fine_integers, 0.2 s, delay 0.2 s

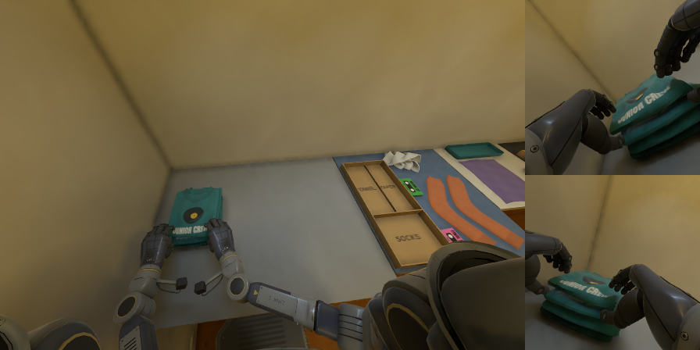R 395 154 99, 57 50 -66, 76 -1 65, 46, tips 15 16 125, 21 77 126, 4 77 125, -12 77 121, -27 80 109. L 400 292 98, 64 3 -77, -77 1 -64, 46, tips 15 -16 124, 21 -77 125, 4 -78 126, -13 -78 122, -27 -80 109. Base. Camera 108 -10 740, 65 -9 -76, -14 -99 0
39476,15408,9872,17507,21168,12345,4553,1498,1649,12463,2090,7701,12551,438,7702,12518,-1240,7749,12146,-2736,7950,10924,40047,29201,9823,-18057,18039,-6241,4596,1488,-1645,12414,2100,-7720,12533,379,-7763,12565,-1265,-7818,12173,-2732,-7990,10946,0,0,0

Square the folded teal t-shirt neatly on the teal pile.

39486,15461,9541,17244,21042,12446,4523,1514,1624,12476,2087,7713,12551,435,7697,12521,-1243,7802,12145,-2728,7951,10930,40270,29225,9500,-17881,17818,-6560,4568,1504,-1650,12397,2098,-7755,12512,380,-7760,12569,-1268,-7802,12171,-2760,-7957,10922,8,0,-1
